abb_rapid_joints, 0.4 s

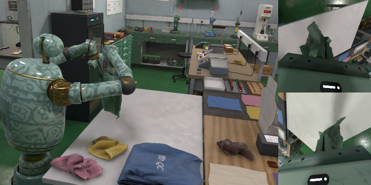R joints 105 30 -65 109 129 -138 34, 527 -116 1096, 44 1 -90, -90 -2 -44, 4. L joints 111 26 -70 111 133 -140 58, 506 94 1097, 44 5 -89, 86 24 44, 4. Torso joints 250. Base. Camera -405 -1433 1599, 59 73 -34, 79 -62 5
T_ROB_R: MoveAbsJ [105.5,29.6,-64.8,108.9,128.7,-138.4,34.4], vmax, fine, tool0;
T_ROB_R: g_MoveTo 3.8;
T_ROB_L: MoveAbsJ [110.5,25.8,-70.4,110.6,132.6,-140.3,58.3], vmax, fine, tool0;
T_ROB_L: g_MoveTo 3.9;
Set_torso [250.3];
Set_base [0.0,0.0,0.0];

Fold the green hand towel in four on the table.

T_ROB_R: MoveAbsJ [111.0,29.0,-64.5,108.1,130.2,-139.5,35.9], vmax, fine, tool0;
T_ROB_R: g_MoveTo 1.7;
T_ROB_L: MoveAbsJ [113.2,28.1,-67.4,108.6,130.7,-138.5,41.4], vmax, fine, tool0;
T_ROB_L: g_MoveTo 1.5;
